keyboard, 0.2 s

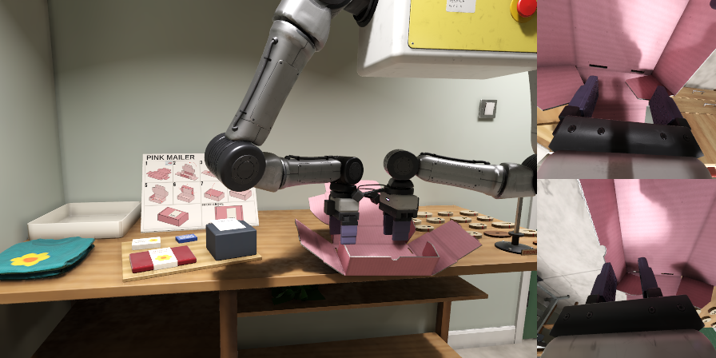R 323 259 817, 0 100 0, -12 0 99, 36. L 199 280 863, 0 100 -3, 12 -3 -99, 80. Base. Camera 366, 0 15 99, 100 -1 0

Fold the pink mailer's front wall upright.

R> d2 f5 s11
